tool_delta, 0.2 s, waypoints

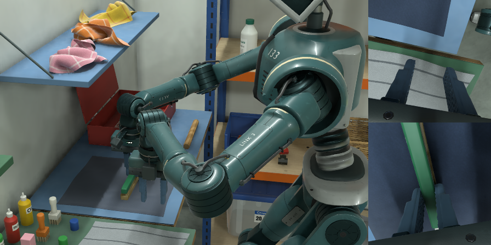R -149 763 1296, -1 100 0, -98 -1 18, 16. L -77 718 1090, -1 100 0, 98 1 -19, 39. Base. Camera 799, 0 42 91, 100 0 0

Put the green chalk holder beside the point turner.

R500500502500500500499 L500500500 B500500500
